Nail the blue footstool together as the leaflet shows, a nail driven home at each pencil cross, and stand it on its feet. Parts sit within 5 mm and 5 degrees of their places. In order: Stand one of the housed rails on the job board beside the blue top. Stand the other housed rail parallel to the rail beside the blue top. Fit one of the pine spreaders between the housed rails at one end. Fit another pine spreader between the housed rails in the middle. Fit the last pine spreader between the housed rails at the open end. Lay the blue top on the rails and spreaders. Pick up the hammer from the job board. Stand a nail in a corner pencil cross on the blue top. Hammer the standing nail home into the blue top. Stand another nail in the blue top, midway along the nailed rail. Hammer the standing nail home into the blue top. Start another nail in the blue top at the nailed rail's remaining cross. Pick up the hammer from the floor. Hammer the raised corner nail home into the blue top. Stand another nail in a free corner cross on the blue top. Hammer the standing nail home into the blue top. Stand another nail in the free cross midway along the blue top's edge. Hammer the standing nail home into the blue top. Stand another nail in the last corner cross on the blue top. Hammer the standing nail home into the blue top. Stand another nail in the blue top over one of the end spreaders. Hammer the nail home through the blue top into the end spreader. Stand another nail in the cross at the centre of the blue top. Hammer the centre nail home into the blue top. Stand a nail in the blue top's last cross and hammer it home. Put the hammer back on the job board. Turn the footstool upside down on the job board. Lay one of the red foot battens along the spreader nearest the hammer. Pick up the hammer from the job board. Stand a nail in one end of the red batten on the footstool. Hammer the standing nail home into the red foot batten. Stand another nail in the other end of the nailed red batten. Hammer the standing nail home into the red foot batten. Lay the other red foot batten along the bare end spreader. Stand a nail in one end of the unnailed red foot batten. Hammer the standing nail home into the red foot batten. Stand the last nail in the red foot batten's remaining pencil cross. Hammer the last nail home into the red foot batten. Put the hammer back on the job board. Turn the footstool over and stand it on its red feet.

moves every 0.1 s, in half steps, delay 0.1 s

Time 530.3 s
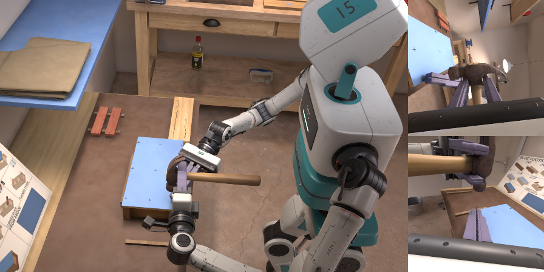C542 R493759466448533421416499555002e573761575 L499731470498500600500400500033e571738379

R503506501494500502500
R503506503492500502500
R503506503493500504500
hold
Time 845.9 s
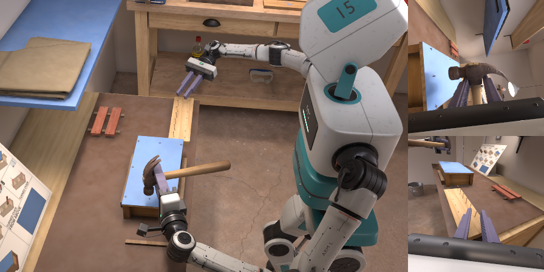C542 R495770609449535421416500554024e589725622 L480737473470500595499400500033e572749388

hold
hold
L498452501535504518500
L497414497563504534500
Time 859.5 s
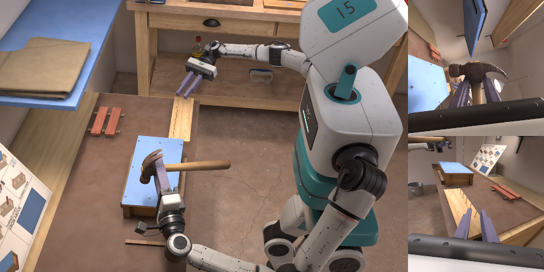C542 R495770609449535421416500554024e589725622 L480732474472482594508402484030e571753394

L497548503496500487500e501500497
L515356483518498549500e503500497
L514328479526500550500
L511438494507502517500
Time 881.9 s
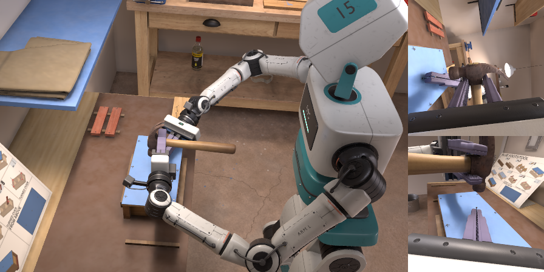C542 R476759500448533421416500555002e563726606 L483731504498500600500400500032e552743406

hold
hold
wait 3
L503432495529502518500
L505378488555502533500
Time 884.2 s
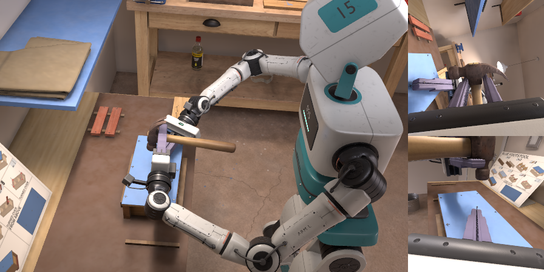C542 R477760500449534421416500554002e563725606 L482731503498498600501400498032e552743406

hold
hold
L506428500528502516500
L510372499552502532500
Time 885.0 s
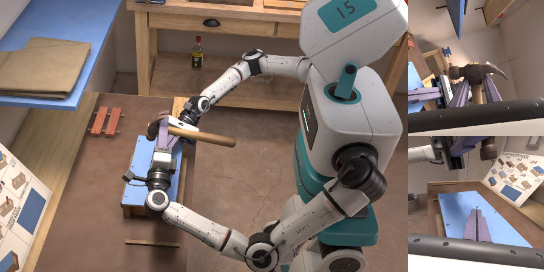C542 R477760500449534421416500554002e563725606 L483719503500479598510403479032e553746411

L495552504490500488500e501502497
L515322481537500545500e496498501
L516316478537500545500
L508448493510500512500
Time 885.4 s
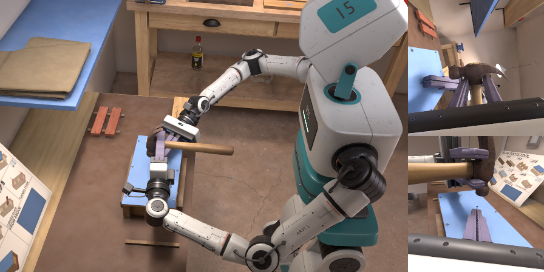C542 R477760500449534421416500554002e563726606 L483718503500478597512403478032e552746412

L484640516472500465500
L477732526450500442500e500500500
L497550505490500488500e503500497
L517334480532498542500e500496494
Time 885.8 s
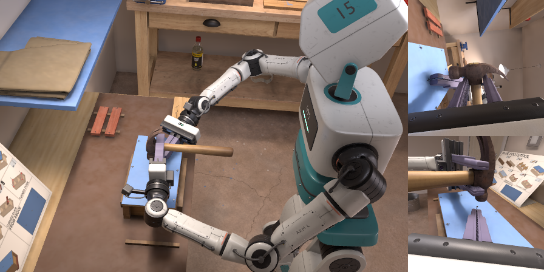C542 R477760500449534421416500554002e563725606 L481741506498494600492401494032e553747412

L513376481511500528500
L500536494467500489500
L493580498469498481500
L496530499
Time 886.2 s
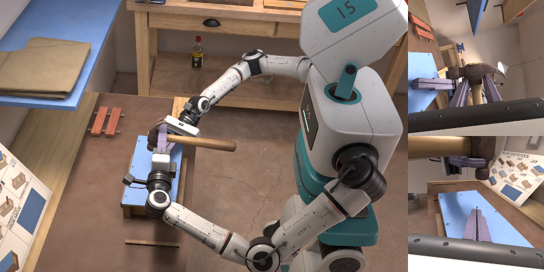C542 R477760500449534421416500554002e563725606 L482731503498498600501400498032e552743407

L501500502
hold
L502488499505500503500
L506434500528502516500
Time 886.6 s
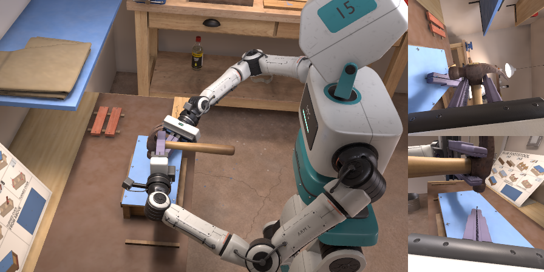C542 R477760500449534421416500554002e563725606 L482732503498500600500400500032e552744407

L510388499549504529500
L508416498536502522500
L500494500509500501500
L486642517470500464500e505500488
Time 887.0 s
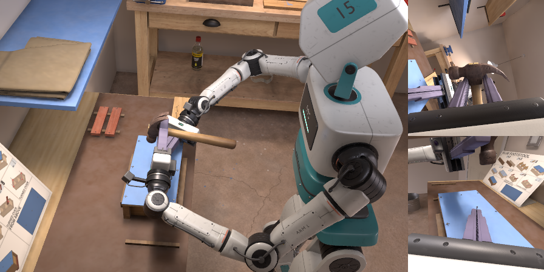C542 R477760500449534421416500554002e563725606 L484716503501476597514404476032e553747413

L479732528448500441500e499496492
L495552504490500488500e503500495
R501500497500500500505 L515332481535498545500e499498498
L516316478539498544500e497498503
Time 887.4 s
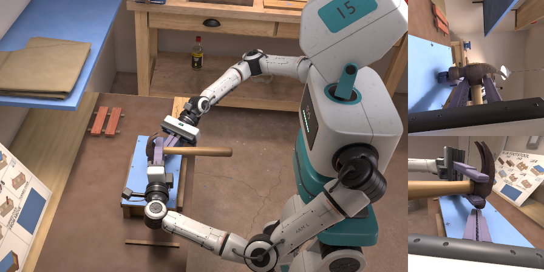C542 R477760500449534421416500554002e563725606 L482734505499488599500401488032e553747412

R500500500 L508444493510500512500
L486640515472500465500
L479732526450502442500e499500503
L497548503490500488500e501500497
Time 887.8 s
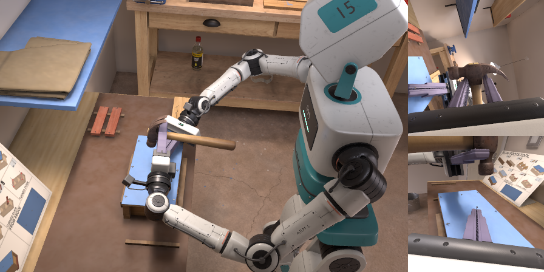C542 R477760500449535421416500554002e563725606 L482738505498492600496400492033e553747412

L515340481530498541500e499496492
L511376482513500529500e495484477
L502532493468500491500
L493578498467498481500
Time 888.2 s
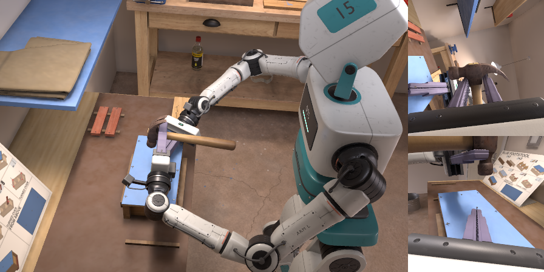C542 R477760500449534421416500555002e563725606 L483725503499490600506401490033e552744407

L497528499
hold
hold
R500500500500500500512
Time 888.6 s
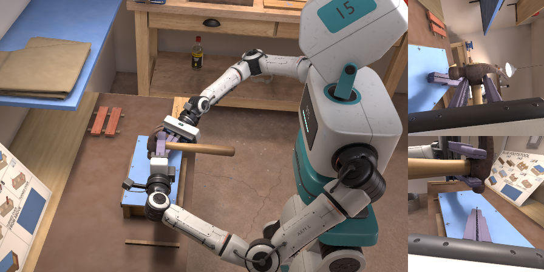C542 R477760500449535421416500554002e563725606 L482733503498500600500400500032e552743406

hold
hold
hold
hold
hold
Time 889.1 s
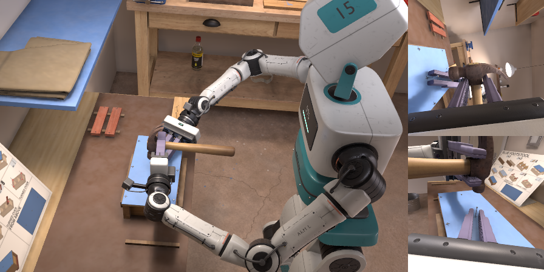C542 R477760500449535421416500554014e563725606 L482733503498500600500400500032e552743406

R507496508
R519488526
R526484550500500500507
R526484574
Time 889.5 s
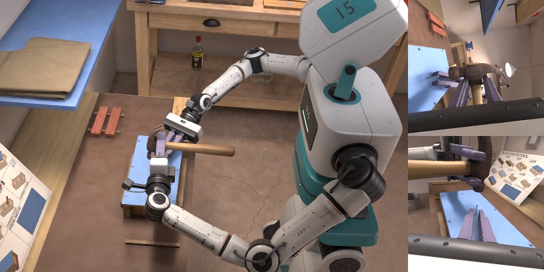C542 R480758505449535421416500555021e567724611 L482733503498500600500400500032e552743406

R522488590500498500503
R519494601
R517498606
R516500608498500501500
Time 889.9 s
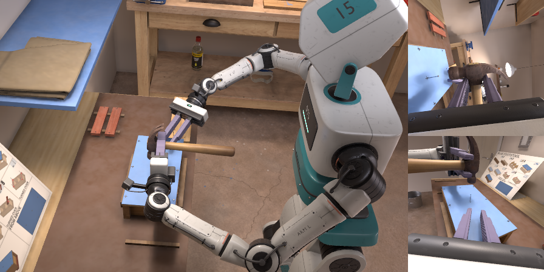C542 R484757527449535421416500554024e582725620 L482733503498500600500400500032e552743406

R516500608
R516500608
R514500609
R514500609
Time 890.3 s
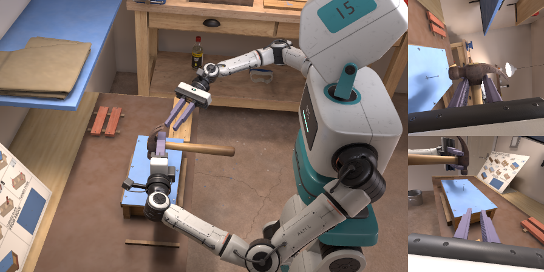C542 R488757551449534421416500554024e593722625 L482733503498500600500400500032e552743406

R516500608e528474514
R516500608
R515502606
R514506605
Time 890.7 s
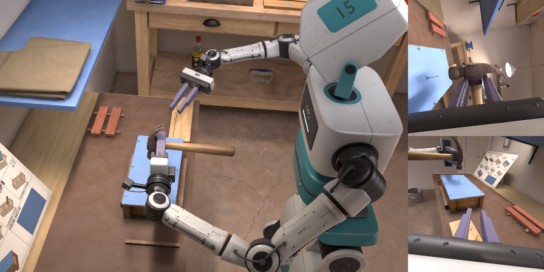C542 R491757575449534421416500554024e599718627 L482733503498500600500400500032e552743406

R514520598
R513542588
R510554570
R506552553
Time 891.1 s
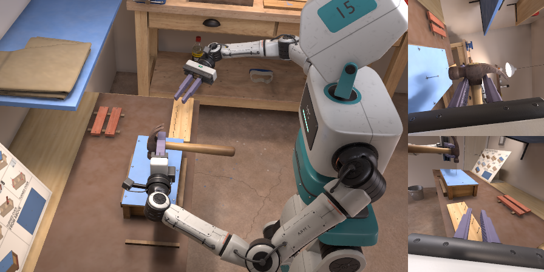C542 R494764594449534421416500554024e597721626 L482733503498500600500400500032e552743406

R504538532
R502518514
hold
hold
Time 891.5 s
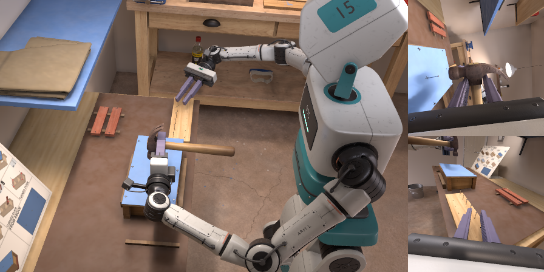C542 R494769599449534421416500554024e595724624 L482733503498500600500400500032e552743406

L503476501
L507456496
L526456477500496500500
L551474456500494500500
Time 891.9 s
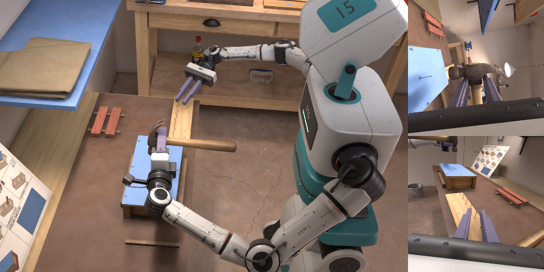C542 R494770599449534421416501554024e595724624 L485726501497501600500400501032e553742402

R501498497501500502500 L570488444502492499500
L577492438502492499500
L579494437502494499500e581500420
L579494437500494500500
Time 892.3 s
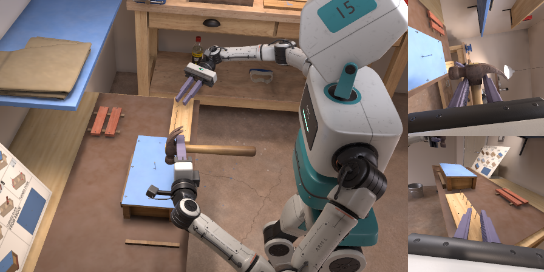C542 R494769598449534421416500554024e595724625 L500724488490500599499400500033e570744385

L575492440500494500500
L567482447503494501500
L542450468
L515422489500500500500
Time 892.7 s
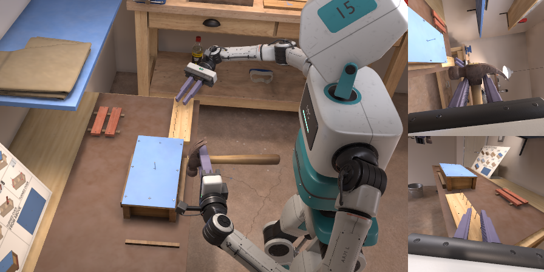C542 R494769598449534421416500554024e595724625 L514720477485500599500400500032e586739372

L502420499
L500438500
L500464500
hold
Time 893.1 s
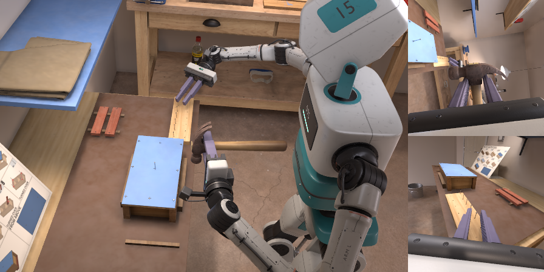C542 R494769598449534421416500554024e595724625 L514707477485500599500400500032e581734370

hold
hold
hold
L499500498
L497500499
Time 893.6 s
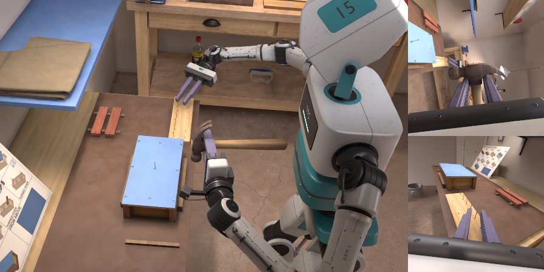C542 R494769598449534421416500554024e595724625 L514707477485500599500400500032e582734370

hold
hold
hold
B501500498
B501500493
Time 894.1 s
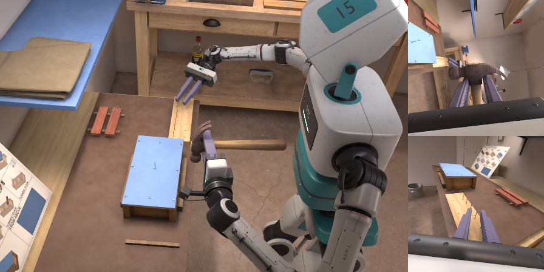C542 R494769599449534421416500554024e595724625 L514707477485500599500400500032e581734371

B500500485
B499500476
R503500503 L503498501 B500500467
B500500460
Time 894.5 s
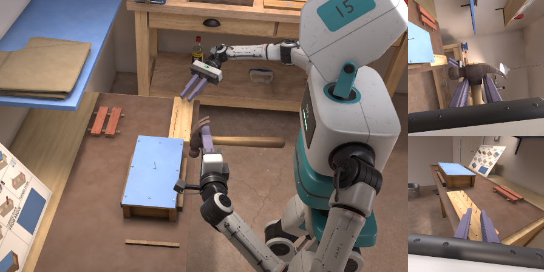C542 R502769607444534425420500560024e604724626 L513707485492500600500400500032e573734374

L501498502 B500500453
L501498502 B500500447
B500500441
R501500502 B500500435
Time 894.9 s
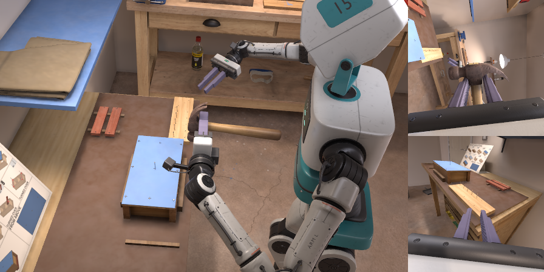C542 R522769625432534435430500572024e626724628 L513707503508500600500400500032e554734383

B500500430
L503496501 B500500426
B500500423
B500500420
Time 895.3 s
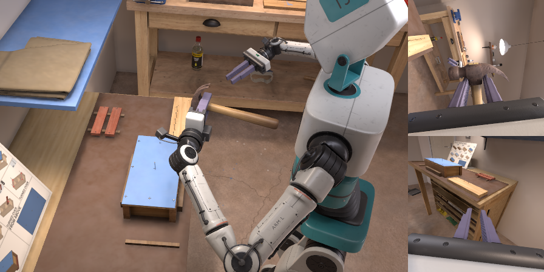C542 R554769645420534451448500586024e655724624 L518707527530500595500400500032e532734402

R502500499 B500500419
B500500418
L500498500500500500500 B500500418
B500500419
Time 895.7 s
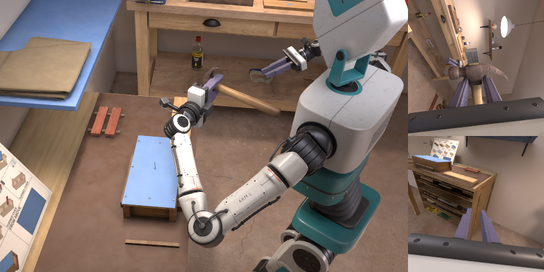C542 R594769657410534473471500596024e687724612 L530707552553500585500400500032e512734427

B500500420
B500500423
B500500426
B500500430
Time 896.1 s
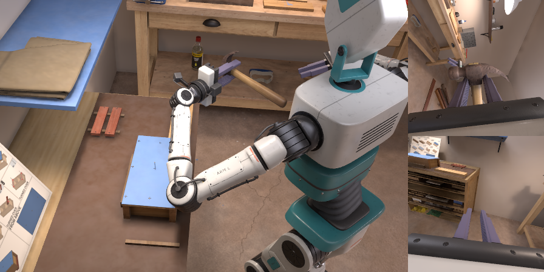C542 R633769660406534495494500600024e713724593 L546707573571500570500400500032e500734456

B500500435
L499498498 B500500441
R497498499 B500500447
B500500453
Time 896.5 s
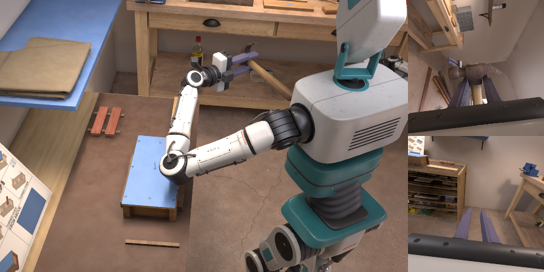C542 R663769655407534512513500599024e730724575 L562707585583500556500400500032e495734479

L499496498 B500500460
R500500500 B500500468
R498500501 L497498499 B500500476
B500500485
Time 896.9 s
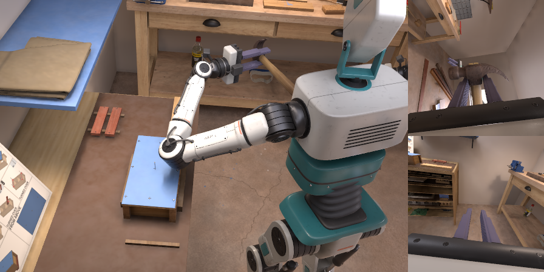C542 R680769650408534521523500597024e738724564 L572707591588500547500400500032e494734492

R498500501 L497498499 B500500493
B503500498
B510500500
B519500500
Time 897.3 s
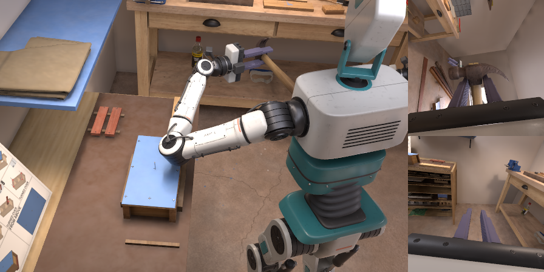C542 R681769651409534523524499597024e738724564 L572707593589500546500400500032e493734495

R499502503 B529500500
B537500500
B545500499
B551500499
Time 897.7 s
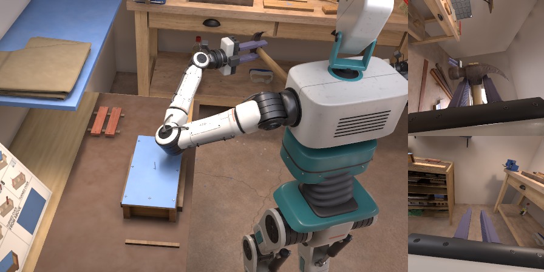C542 R676769666409534523524500597024e734724579 L568707608589500546500400500032e489734510

B557500500
B561500500
B565500499
B568500499
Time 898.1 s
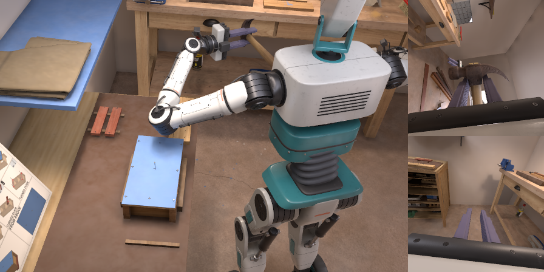C542 R669769691409534523524500597024e726724604 L560707633589500546500400500032e481734535

B569500500
B569500500
B567500499
B565500499
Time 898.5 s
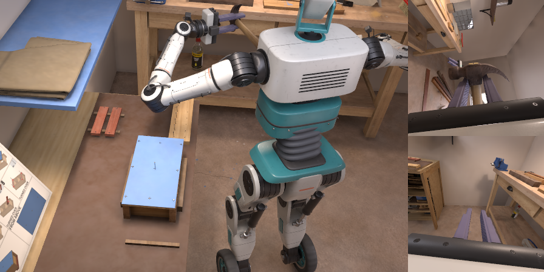C542 R660769720409534523524500597024e717724633 L551707662589500546500400500032e472734564

B561500500
B556500500
B551500499
B544500499
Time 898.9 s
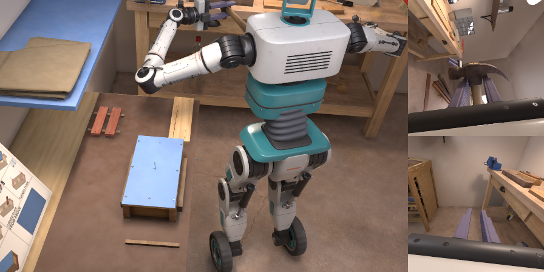C542 R653769744409534523524500597024e710724657 L544707686589500545500400500032e465734588

B536500500
B528500500
B519500500
B510500500
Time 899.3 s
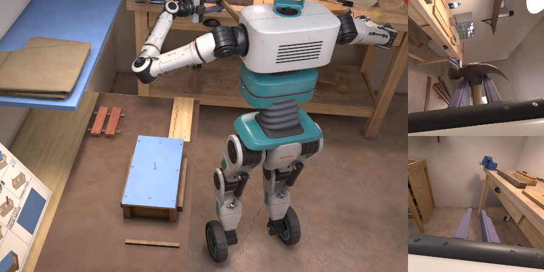C542 R649770756409534523524500597024e706724669 L540707699589500545500400501032e461734601

B503500501
B500500505
B499500511
B500500516
